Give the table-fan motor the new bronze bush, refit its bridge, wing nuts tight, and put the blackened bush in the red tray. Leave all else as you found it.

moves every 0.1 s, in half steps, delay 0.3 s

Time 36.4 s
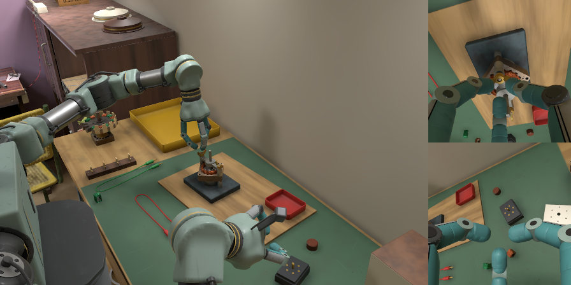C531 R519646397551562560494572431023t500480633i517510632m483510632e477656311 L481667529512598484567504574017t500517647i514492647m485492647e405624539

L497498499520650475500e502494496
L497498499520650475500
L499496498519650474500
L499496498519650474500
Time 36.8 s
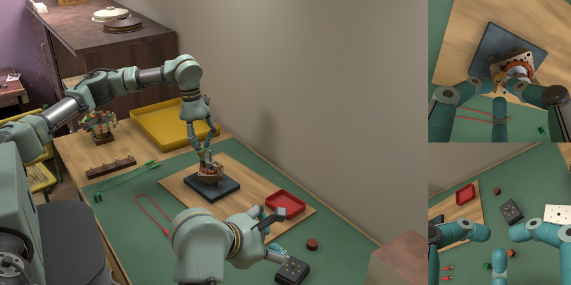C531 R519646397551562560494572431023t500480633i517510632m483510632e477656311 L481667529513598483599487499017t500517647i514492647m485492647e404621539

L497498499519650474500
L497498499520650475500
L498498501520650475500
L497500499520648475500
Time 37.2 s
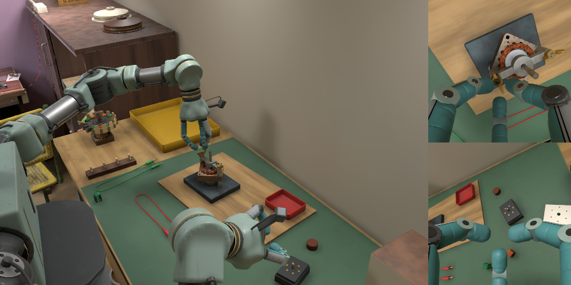C531 R519646397551562560494572431023t500480633i517510632m483510632e477656311 L481667528513598483563479425017t500517647i514492647m485492647e404620539

L499504498518638476500
L500518496511594484500
L501528494505536492500
L501526494494464506500
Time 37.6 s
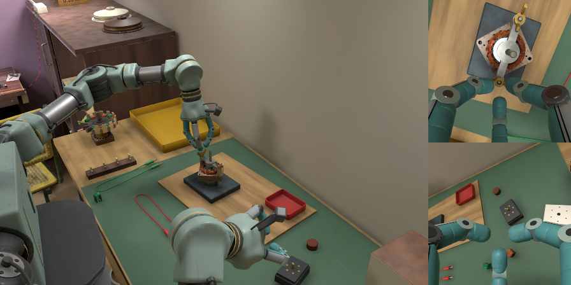C531 R519646397551562560494572431023t500480633i517510632m483510632e477656311 L481667529512598484483486402017t500517647i514492647m485492647e404617538

L501514497488408515500
L499504498482372521500
L497500499482356524500
L496498500480352525500i499497500
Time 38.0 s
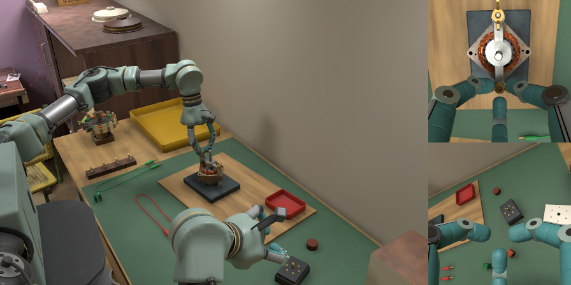C531 R519646397551562560494572431023t500480633i517510632m483510632e477656311 L482671528513598484467489406017t500517647i514492647m485492647e404619539

L494500502480350525500i498497500
L495500503480350525500i498496500
L496500500480350525500i497496500e511522498
L497498499480350525500
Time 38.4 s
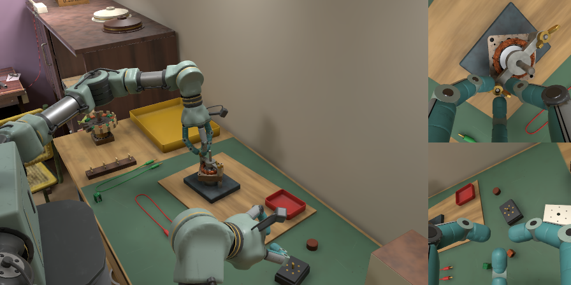C531 R519646397551562560494572431023t500480633i517510632m483510632e477656311 L482671528513598484544480413018t500517647i516494647m485492647e404620539

L496498498480350525500i497496500
L496498498479350526500i497496500
L496496498479350526500i497496500
L496498498479350526500i497496500
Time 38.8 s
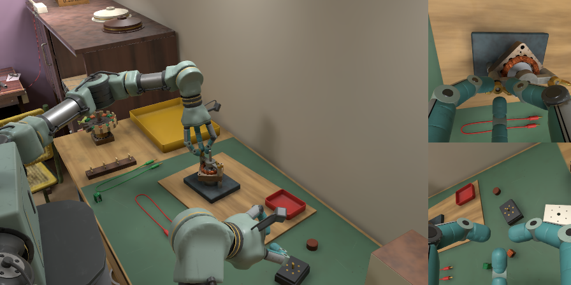C531 R519646397551562560494572431023t500480633i517510632m483510632e478656311 L482672528513598484596483478017t500517647i515493647m485492647e404623539

L498496497480350525500i497496500
L498496497481350526500
L498496497480350525500
L498496497480350525500e513528494
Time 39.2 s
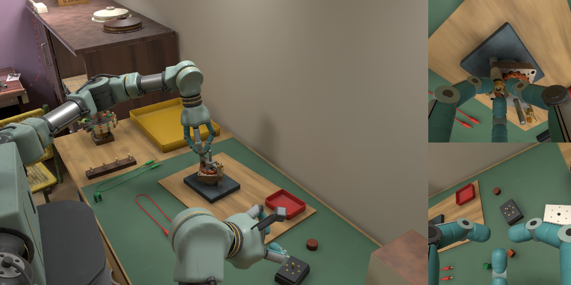C531 R519646397551562560494572431023t500480633i517510632m483510632e478656311 L482672528513598484581499559017t500517647i514492647m485492647e404626539

L500496496480350525500
L500496496480350525500i497497499
L500494496480350525500
L500494496480350525500
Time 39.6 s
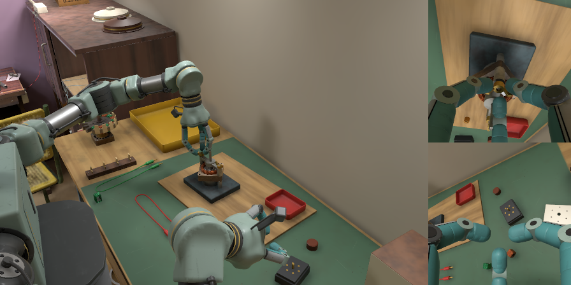C531 R519646397551562560494572431023t500480633i517510632m483510632e478656311 L482672528513598484498516599018t500517647i515491647m485492647e405630539

L501494497480354525500
L499490498482366521500i496498499
L498482501485390517500
L497472502492438510500
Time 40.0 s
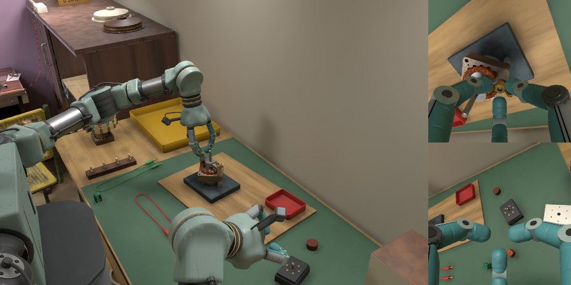C531 R519646397551562560494572431023t500480633i517510632m483510632e478656311 L482672528513598484431520569018t500517647i515491647m485492647e406633538

L496468505497484502500
L496474505502508499500i498500499
Li501502500
L496490500i502503500
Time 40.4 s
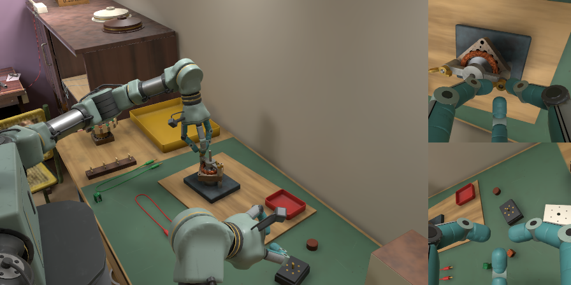C531 R519646397551562560494572431023t500480633i517510632m483510632e478656311 L482669528513598484404516521017t500517647i513489647m485492647e407634538

hold
Li502501501
L497498499
L497498499502518496500
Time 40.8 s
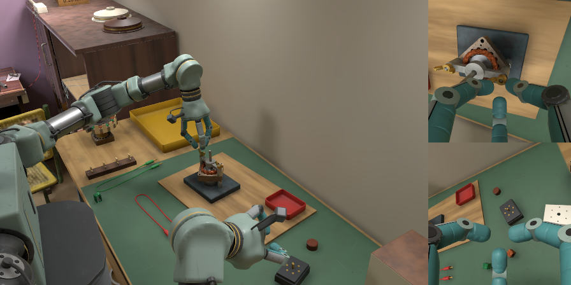C531 R519646397551562560494572431023t500480633i517510632m483510632e478656311 L481667529513598484405516525017t500517647i513492646m485492647e407632538

L497498499507548493500
L497498499514586489500
L497498499519616485500
L497496502520636483500
L497498502520644483500
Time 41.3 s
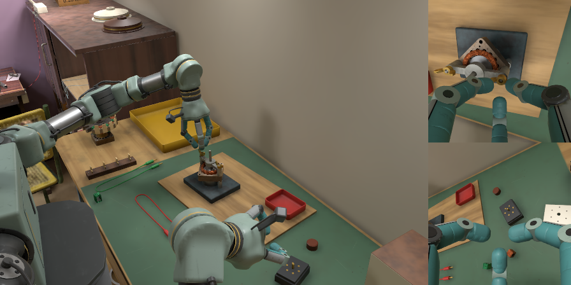C531 R519646397551562560494572431023t500480633i517510632m483510632e478656311 L481667529512598484410518539017t500517647i514492647m485492647e407631538

L497496502520648483500
L496498500521648484500
L496496500519650485500
L496496500517650486500
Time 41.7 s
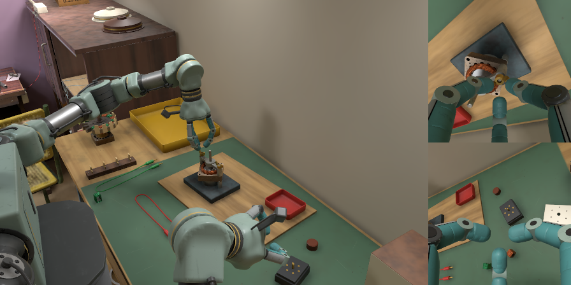C531 R519646397551562560494572431023t500480633i517510632m483510632e478656311 L481667529510599487462516591017t500517647i514492647m485492647e406626538

L497498502517650489500
L497498502517650489500
L497498502517650489500
L496498500515650490500e506486494
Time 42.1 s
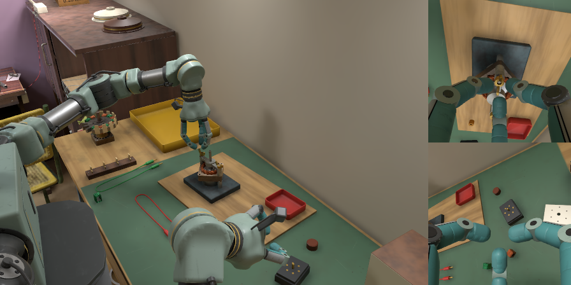C531 R519646397551562560494572431023t500480633i517510632m483510632e478656311 L481667529508599489535507594017t500517647i514492647m485492647e406622538

L496496500513650491500
L496498500513652494500
L496498500511652495500
L497498502511652495500
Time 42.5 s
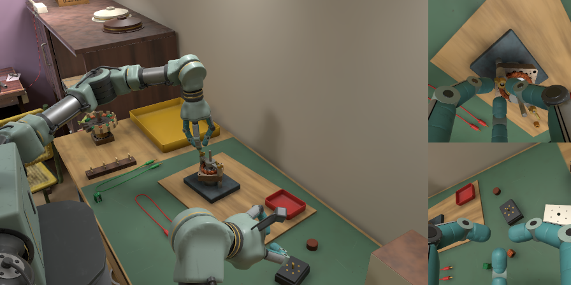C531 R519646397551562560494572431023t500480633i517510632m483510632e478656311 L481667530506600493596496526017t500517647i514492647m485492647e407618537

L497496502509650496500
L497496502509650496500
L497496502508650497500
L496498500509652499500
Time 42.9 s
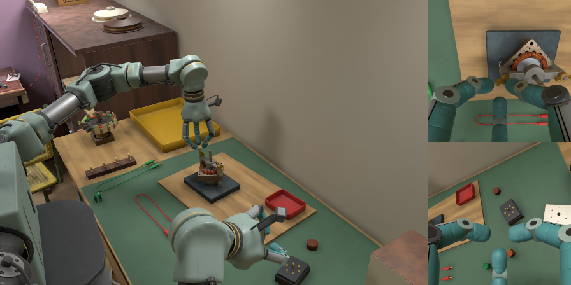C531 R519646397551562560494572431023t500480633i517510632m483510632e477656311 L480667530504600495588494454017t500517647i514492647m485492647e408615536

L496502500507644500500
L496508500506630501500
L496516500504598502500
L497524499503560501500
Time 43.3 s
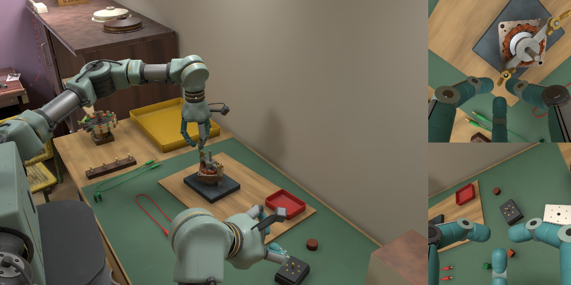C531 R519646397551562560494572431023t500480633i517510632m483510632e477656311 L480667531502600498524497403017t500517647i514492647m485492647e408611534

L497524499
hold
L498506501
hold
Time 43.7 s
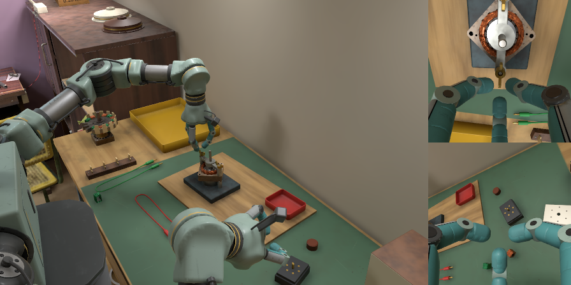C531 R519646397551562560494572431023t500480633i517510632m483510632e477656311 L480669531500600500464500407017t500517647i514492647m485492647e409610534

hold
L497498499
Lt500496500i495503500m504502500
Lt500495500m505503500
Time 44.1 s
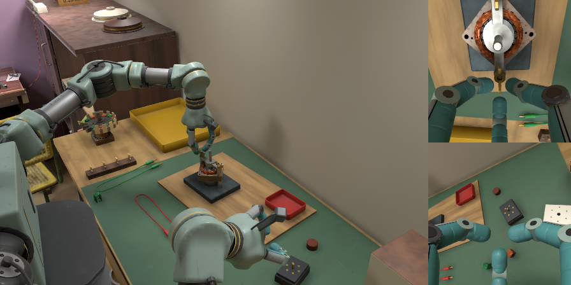C531 R519646397551562560494572431023t500480633i517510632m483510632e477656311 L480671531500600500460500408017t500517647i514492647m485492647e409612534

Lt500495500i495503500
Lt500495500i494503500m505503500
Lt500495500i494503500m505503500
Lt500495500i494503499m505503500
Lt500499499i497502498m502501499
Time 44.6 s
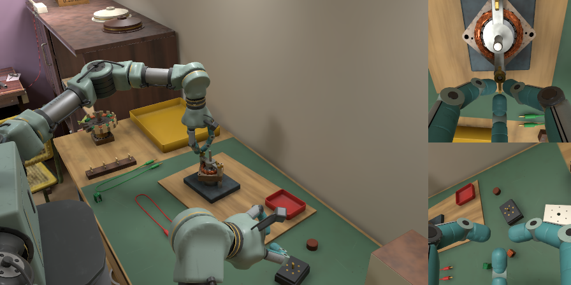C531 R519646397551562560494572431023t500480633i517510632m483510632e477656311 L480671531500600500460500408008t500512647i510494647m489494647e409612534

Lt500495497i492505495m506504496
Lt500491494i487508491m511506492
Lt500488494i485510490m514508491
L497496499500496500500t500492496i490507493m508505495
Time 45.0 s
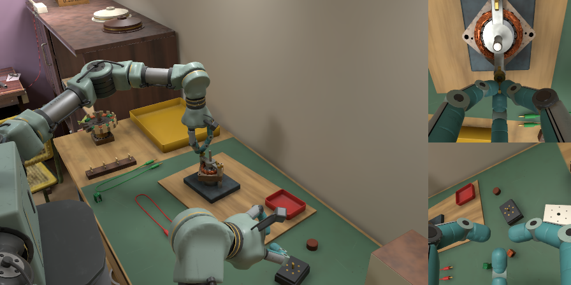C531 R519646397551562560494572431023t500480633i517510632m483510632e477656311 L480671531501600500460500408002t500510647i508495648m493496648e409612534

L495496496500474500500
L494496494500450500500
L490496492500426500500
L490496488500412500500
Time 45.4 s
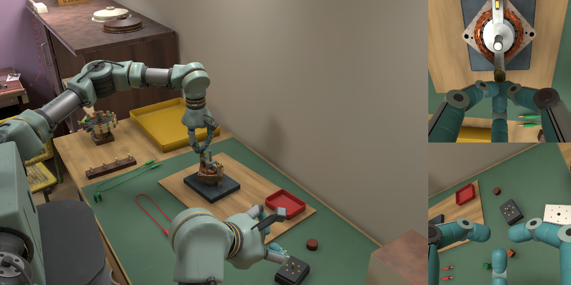C531 R519646397551562560494572431023t500480633i517510632m483510632e477656311 L480672531500600500461500408000t500509646i507496647m494497646e409612534

L490498488500404500500e502518503
L492498488500402500500t500492496i489508493
L494496487499404498500t500491495i488509492m509505494
L497490488499412498500t500490494i487510491m511506493
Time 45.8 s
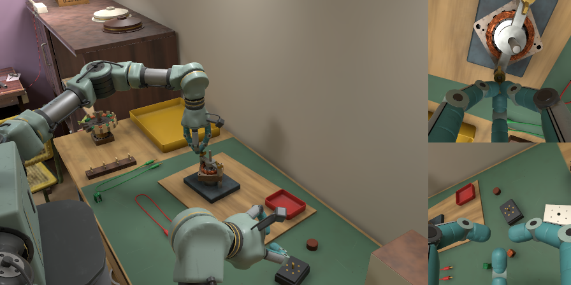C531 R519646397551562560494572431023t500480633i517510632m483510632e477656311 L479671529500600500501500400000t500509646i506495647m494497646e408612535

L496482491500438500500t500489494
L497472495i486511490
L498460497t500493496i491508493m507503496
L500452496
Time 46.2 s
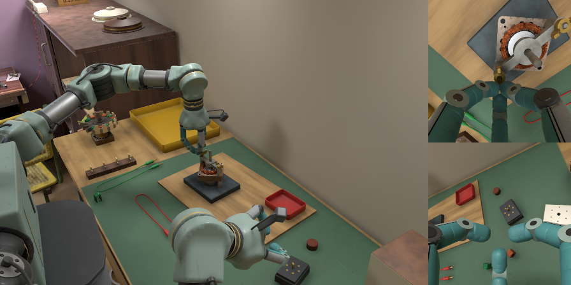C531 R519646397551562560494572431023t500480633i517510632m483510632e477656311 L478671527500600500554500416000t500509646i506496647m494497646e408614535

L515442479499502498500t500492496i491509494m504502498
L531436456499504498500
L556446424500506500500
L573464398500506500500
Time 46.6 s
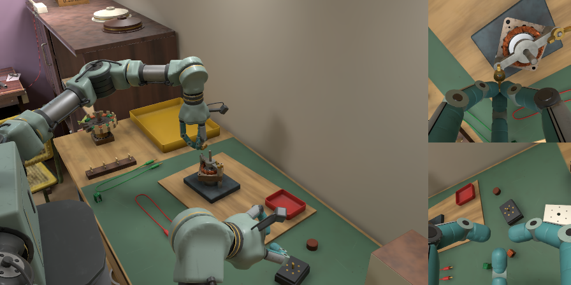C531 R519646397551562560494572431023t500480633i517510632m483510632e477656311 L478665527500600500558500419000t500509646i506495646m496498645e408612535

L584486384500506500500i491510493
L587500380500506500500
L583524382500508500500
L575548392500508500500
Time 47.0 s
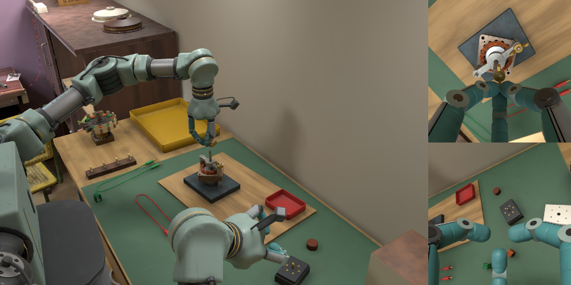C531 R519646397551562560494572431023t500480633i517510632m483510632e477656311 L488657515500600500556500417000t500509646i506495647m496498645e416606527

L558584417499508498500
L540610443499506498500
L520628473499506498500t500491495i491511492
L507628488e516592499
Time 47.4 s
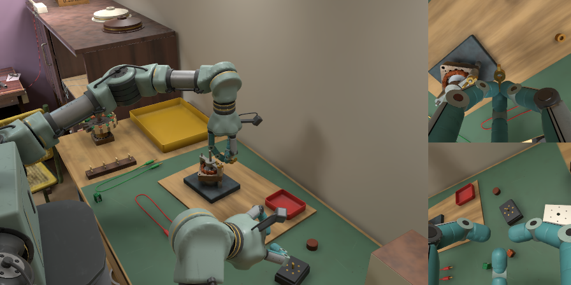C531 R519646397551562560494572431023t500480633i517510632m483510632e478656311 L502662496499600500552500415000t500509646i506496647m496498645e431608511

L498606497499504498500
L494580499
L496552500t500490495i490512492
L496536500
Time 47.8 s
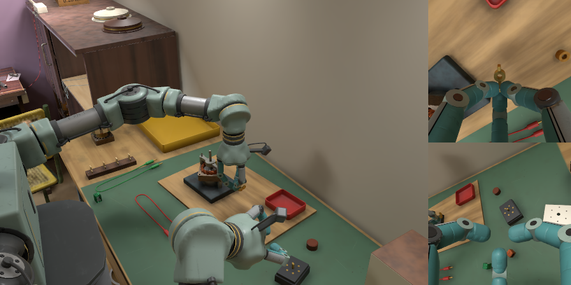C531 R519646397551562560494572431023t500480633i517510632m483510632e478656311 L506682491500600500550500413000t500509646i506496647m496498645e437620507

L497520499
Lt501489494i489513491
hold
Lt501489494
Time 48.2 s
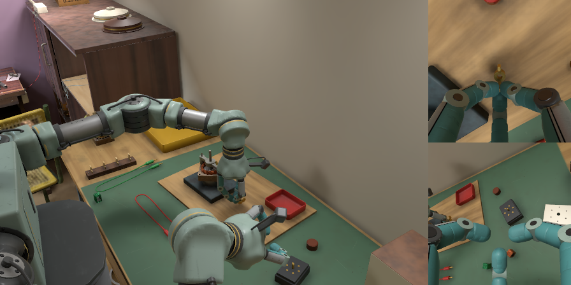C531 R519646397551562560494572431023t500480633i517510632m483510632e477656311 L506692491500600499549499413000t500509646i506496647m496498645e437628508

Lt501489494
Lt501489494
L496500500502500499500t501489494i488514490m505502497
L496506500503500498500t501488494
L496512500504500495500t501488494
L496514500t501488494
L496514500502500496500
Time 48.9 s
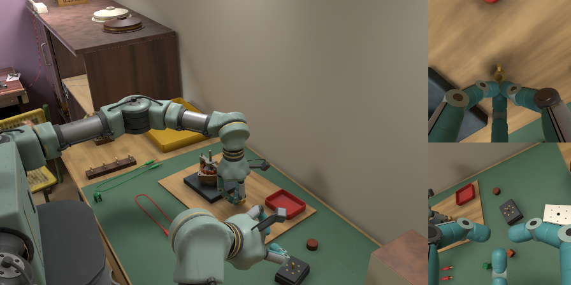C531 R519646397551562560494572431023t500480633i517510632m483510632e477656311 L506693491500600499549499413000t500509646i506496647m496498645e437629508

L496512500
L497508502
hold
hold
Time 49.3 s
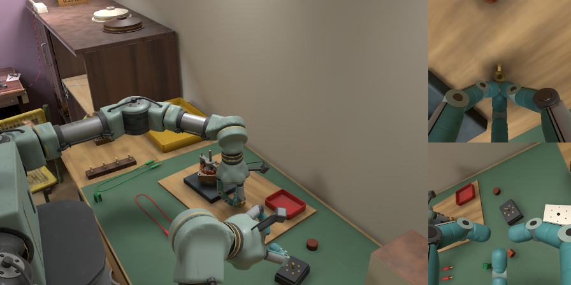C531 R519646397551562560494572431023t500480633i517510632m483510632e477656311 L506695491502600501549500413000t500508646i506496647m496498645e437630509

hold
hold
Lt501488493m504502498
hold
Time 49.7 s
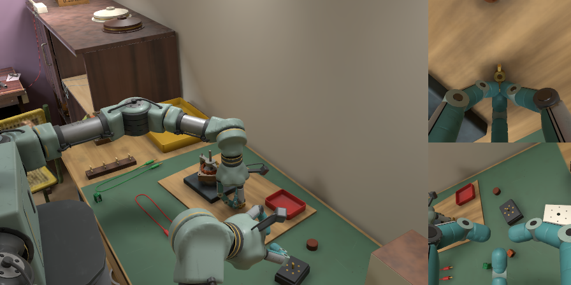C531 R519646397551562560494572431023t500480633i517510632m483510632e477656311 L506696491503600502549500413000t500508646i506496647m496498645e436631510

L497498502
hold
hold
Lt501494497i494507495m502501499
Lt500500501i499500500m501500500
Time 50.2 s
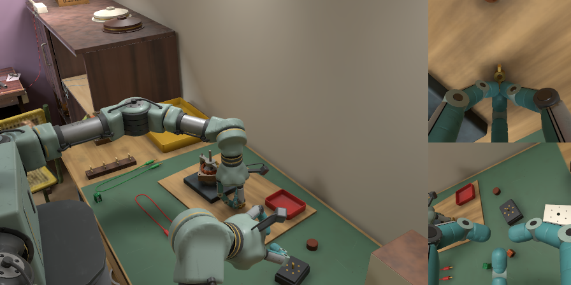C531 R519646397551562560494572431023t500480633i517510632m483510632e477656311 L506696491503600502549500413000t500508646i506496647m496497645e436631510

Lt500501500i501499500m499499500
Lt500503500i502499500m497499500
Lt500504499i503499499m496498499
Lt500507499i507497499m493496500
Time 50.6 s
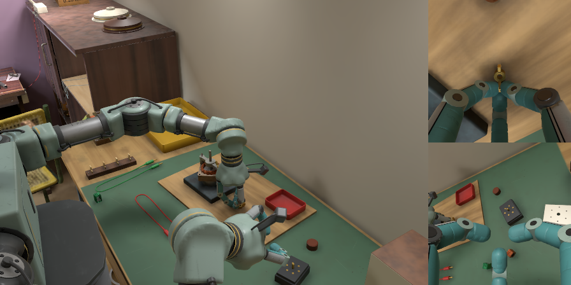C531 R519646397551562560494572431023t500480633i517510632m483510632e477656311 L506696491503600502549500413000t500510647i507495647m495497646e436631510

Lt500506500m493496501
Lt500503500
Lm497498501
Lm498499501
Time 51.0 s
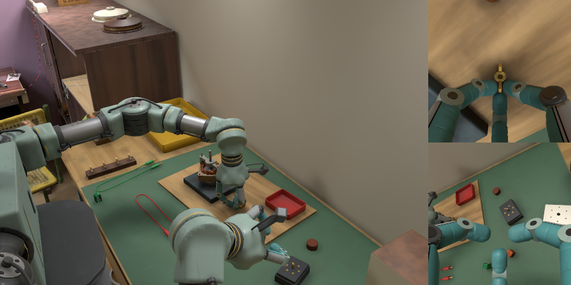C531 R519646397551562560494572431023t500480633i517510632m483510632e477656311 L506696491503600502549500413010t500515646i511493646m491495645e436631510

L496492500
L496480500
L493466504501502502500
L490450511504504502500
L483436525506506506500
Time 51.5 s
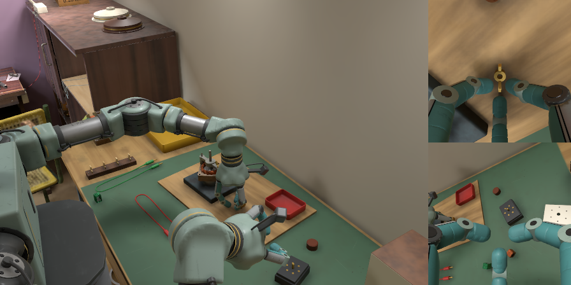C531 R519646397551562560494572431023t500480633i517510632m483510632e477656311 L506696491503600502549500413017t500517646i515491646m486492646e436631510

L474418541509508511500
L465404556511512514500
L460392564515514516500
L459392565515514516500
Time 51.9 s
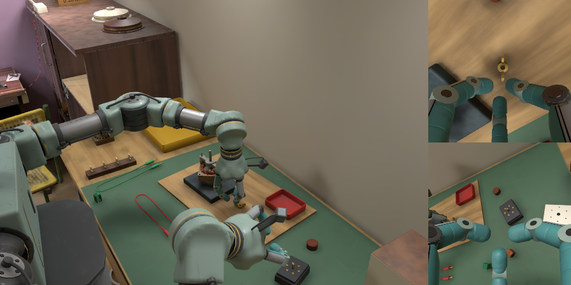C531 R519646397551562560494572431023t500480633i517510632m483510632e477656311 L505690492501600503548502412017t500517646i515491646m486492647e436626510

L459398562514514517500
L466426551511512514500
L475464535507508510500
L484494520
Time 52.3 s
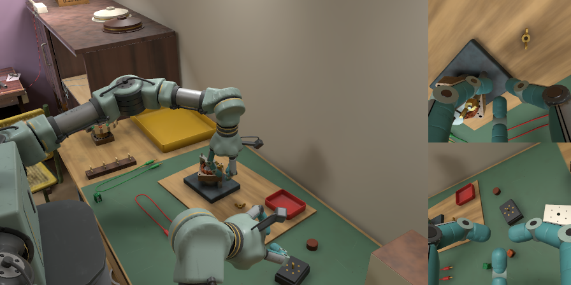C531 R519646397551562560494572431023t500480633i517510632m483510632e477656311 L499674502494599511541513409017t500517646i515491646m486492647e433613511

L492504510
L496504505501500502500
hold
hold
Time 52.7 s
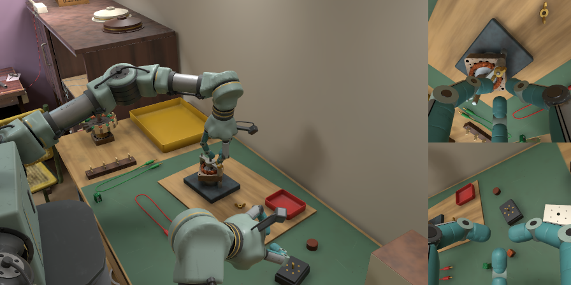C531 R519646397551562560494572431023t500480633i517510632m483510632e477656311 L495665509488598516535519408017t500517646i515491646m486492647e432607510

L496498500
L496500500
L494510502
L493522504
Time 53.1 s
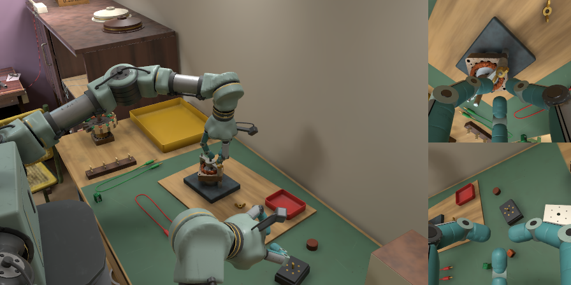C531 R519646397551562560494572431023t500480633i517510632m483510632e477656311 L495666509487598517534520408017t500517646i515491646m486492647e432607510

L493534507500498500500
L493538507501490497500
L493530504504470495500
L494516499506448491500
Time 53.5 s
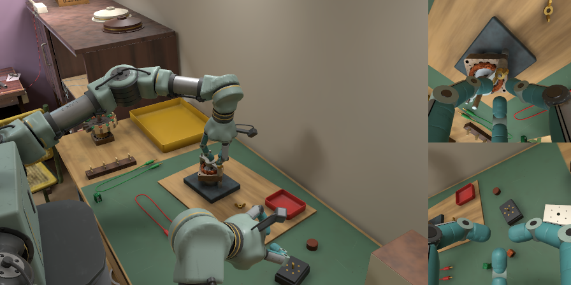C531 R519646397551562560494572431023t500480633i517510632m483510632e477656311 L494668510487598517534520408017t500517646i515491646m486492647e432608511

L497504495510428486500
L498500494511414484500t500500501e509522499
L498500494512400482500
L500502496514390481500i498501500
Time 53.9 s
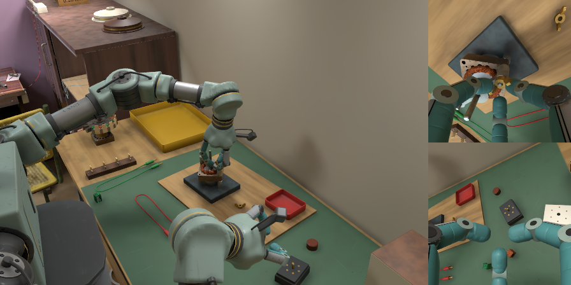C531 R519646397551562560494572431023t500480633i517510632m483510632e477656311 L494673510487598516551521417017t500516646i515491646m486492647e432611512

L502500496516378480500
L504502495516368478500
L505500497518360476500i498501500
L506500498520356475500t500501500
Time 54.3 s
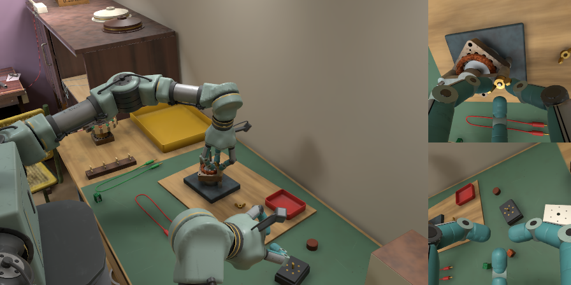C531 R519646397551562560494572431023t500480633i517510632m483510632e477656311 L494673509487598516589518458017t500516647i516491647m486492647e432614513

L507500500520354475500i497501500
L506500501520352475500
L505498504519352474500e512526490
L506498506519352474500i497501499
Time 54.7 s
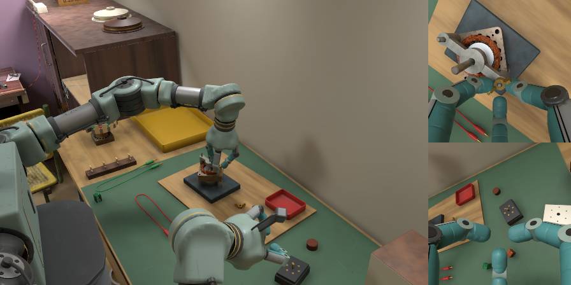C531 R519646397551562560494572431023t500480633i517510632m483510632e478656311 L496674508487598517590504544017t500516647i515492647m486492647e434617511

L504498507519352474500
L503498508520352475500
L501496509520352475500i497501498
L499496510520352475500e503506491
